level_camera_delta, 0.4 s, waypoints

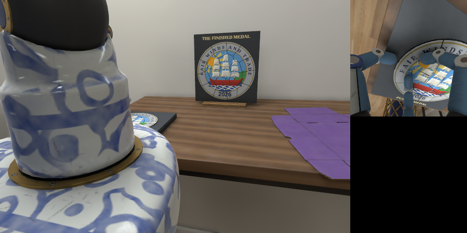R -213 225 725, 0 100 0, 93 0 -37, 45, tips 0 -31 132, 27 15 132, -26 15 133. Base. Camera 246, -1 30 95, 100 5 0

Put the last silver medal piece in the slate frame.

R500491499500500500503t500499500i501501500m498501500 B500500500
